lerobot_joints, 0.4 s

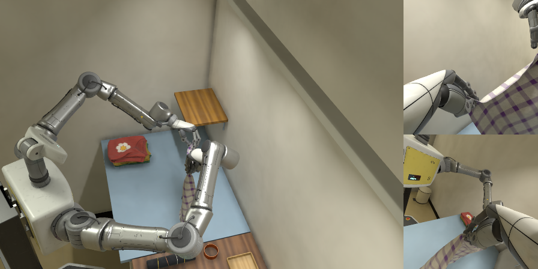R joints 88 76 -56 92 144 -84 -53, 579 -247 1233, -3 18 -98, -15 97 18, 0, tips 20 57 130, 28 62 137, 5 49 131, -11 51 131. L joints 107 45 -115 91 50 8 89, 733 -61 1132, -3 -54 -84, -73 59 -36, 0, tips 19 -52 131, 29 -58 135, 6 -57 135, -11 -53 132. Torso joints 718. Base. Camera -132 -1042 2435, 50 54 -68, 77 -63 7
{"right_j1.pos": 87.7, "right_j2.pos": 75.6, "right_j3.pos": -56.0, "right_j4.pos": 92.0, "right_j5.pos": 144.4, "right_j6.pos": -83.8, "right_j7.pos": -52.7, "right_grip.pos": 0, "right_thumb_x.pos": 20.0, "right_thumb_y.pos": 57.4, "right_thumb_z.pos": 129.9, "right_index_x.pos": 28.2, "right_index_y.pos": 62.1, "right_index_z.pos": 136.9, "right_middle_x.pos": 5.5, "right_middle_y.pos": 48.6, "right_middle_z.pos": 131.1, "right_ring_x.pos": -11.2, "right_ring_y.pos": 51.0, "right_ring_z.pos": 131.4, "left_j1.pos": 107.2, "left_j2.pos": 45.2, "left_j3.pos": -114.7, "left_j4.pos": 91.5, "left_j5.pos": 50.1, "left_j6.pos": 8.2, "left_j7.pos": 88.9, "left_grip.pos": 0, "left_thumb_x.pos": 19.1, "left_thumb_y.pos": -52.3, "left_thumb_z.pos": 131.4, "left_index_x.pos": 29.3, "left_index_y.pos": -57.9, "left_index_z.pos": 135.4, "left_middle_x.pos": 6.1, "left_middle_y.pos": -57.5, "left_middle_z.pos": 134.8, "left_ring_x.pos": -11.0, "left_ring_y.pos": -53.0, "left_ring_z.pos": 131.6, "t1.pos": 717.8, "forward.pos": 0.0, "left.pos": 0.0, "turn_left.pos": 0.0}

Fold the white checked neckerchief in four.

{"right_j1.pos": 86.2, "right_j2.pos": 77.8, "right_j3.pos": -58.1, "right_j4.pos": 94.0, "right_j5.pos": 142.3, "right_j6.pos": -78.8, "right_j7.pos": -51.7, "right_grip.pos": 0, "right_thumb_x.pos": 21.8, "right_thumb_y.pos": 76.4, "right_thumb_z.pos": 118.4, "right_index_x.pos": 21.4, "right_index_y.pos": 38.6, "right_index_z.pos": 126.1, "right_middle_x.pos": 6.3, "right_middle_y.pos": 48.4, "right_middle_z.pos": 130.4, "right_ring_x.pos": -11.2, "right_ring_y.pos": 50.9, "right_ring_z.pos": 131.4, "left_j1.pos": 111.1, "left_j2.pos": 43.0, "left_j3.pos": -116.6, "left_j4.pos": 88.5, "left_j5.pos": 47.5, "left_j6.pos": 4.2, "left_j7.pos": 86.9, "left_grip.pos": 0, "left_thumb_x.pos": 21.1, "left_thumb_y.pos": -76.4, "left_thumb_z.pos": 118.3, "left_index_x.pos": 21.6, "left_index_y.pos": -40.4, "left_index_z.pos": 127.2, "left_middle_x.pos": 5.7, "left_middle_y.pos": -48.5, "left_middle_z.pos": 130.6, "left_ring_x.pos": -11.0, "left_ring_y.pos": -52.9, "left_ring_z.pos": 131.6, "t1.pos": 717.3, "forward.pos": 0.0, "left.pos": 0.0, "turn_left.pos": 0.0}
